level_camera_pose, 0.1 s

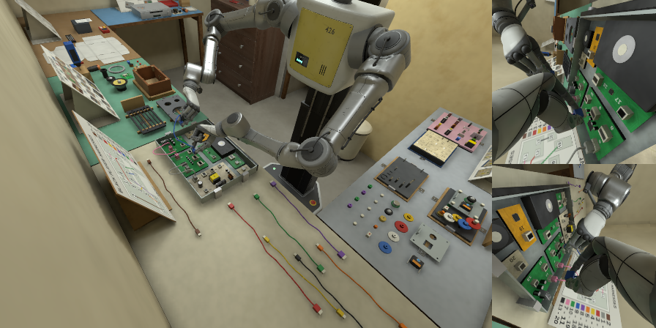R -241 643 817, -55 67 -51, 65 -5 -76, 5, tips 16 35 134, 17 64 136, 7 48 68, -11 47 60. L -169 695 703, -58 70 -41, 62 5 -78, 6, tips 16 -34 134, 18 -63 135, 7 -48 68, -11 -47 60. Base. Camera 760, 5 74 67, 100 -7 0
R440661454445567449565495424005t500500500i500500500m500500500r500500500 L458674426442570459562505422006t500500500i500500500m500500500r500500500 B500500500

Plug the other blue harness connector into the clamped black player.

R440661454445567449564495424000t506540479i508459476m500499500 L458675426442570459562505422000t502480493i503521491m500499499r500500499
